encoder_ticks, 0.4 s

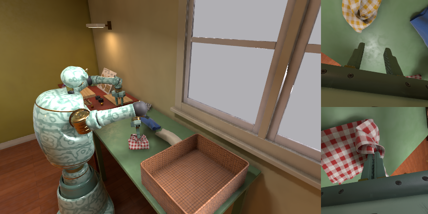R joints 112 28 -119 106 -121 116 57, 428 -216 83, -18 -46 -87, -32 -81 50, 2. L joints 109 46 -93 104 133 -113 -50, 495 222 175, 0 1 -100, 58 -81 -1, 42. Torso joints 280. Base. Camera -78 -1149 819, 55 72 -43, 80 -61 0
3323,2363,692,3250,672,3365,2691,2,3286,2573,984,3230,3563,767,1481,42,280,0,0,2048

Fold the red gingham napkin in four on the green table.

3269,2208,657,3093,679,3401,2662,2,3286,2573,985,3230,3563,768,1481,42,280,0,0,2048
